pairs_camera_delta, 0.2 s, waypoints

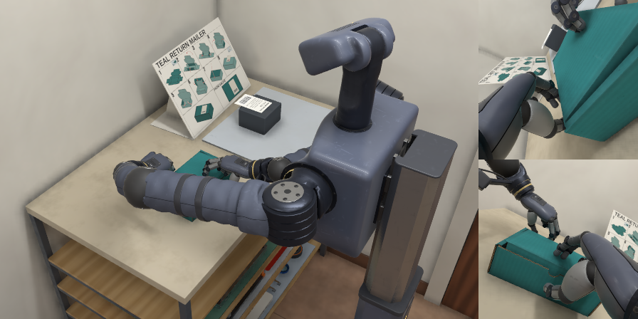R -74 72 1624, -57 57 59, -69 -72 4, 53, tips 16 15 124, 24 81 125, 7 84 125, -9 41 62, -21 40 56. L -240 58 1674, -7 40 91, -65 68 -34, 23, tips 15 -28 125, 24 -66 125, 6 -66 125, -10 -40 66, -21 -39 60. Base. Camera 1980, 0 -77 -64

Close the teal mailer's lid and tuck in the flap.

R: position x=+3 y=+15 z=+9 rotation rx=-1.3 ry=+1.1 rz=-1.4 grip=+6 thumb thumb_x=-1 thumb_y=-4 thumb_z=+0 index index_x=+0 index_y=+2 index_z=+0 middle middle_x=-1 middle_y=+2 middle_z=+0 ring ring_x=-1 ring_y=+0 ring_z=+3 little little_x=+0 little_y=+0 little_z=+1 | L: position x=+0 y=+0 z=+0 rotation rx=+0.1 ry=+0.0 rz=+0.0 thumb thumb_x=+0 thumb_y=+0 thumb_z=+1 index index_x=+0 index_y=+0 index_z=+0 ring ring_x=+0 ring_y=+0 ring_z=+0 little little_x=+0 little_y=+0 little_z=+0 | base forward=+0 left=+0 turn_left=+0.0
